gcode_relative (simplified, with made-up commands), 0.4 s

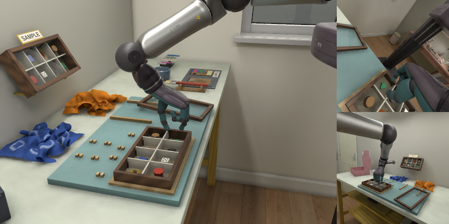R 473 -157 905, 0 0 -100, -100 6 0, 14, tips 15 26 125, 15 68 125, 7 43 74, -10 40 66, -21 39 60. Base. Camera 603 631 1309, -13 -90 -41, -99 14 -1

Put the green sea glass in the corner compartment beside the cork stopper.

G91 G1 X1.5 Y1.3 Z2.2 A0.1 B0.2 C28.1 S14.3
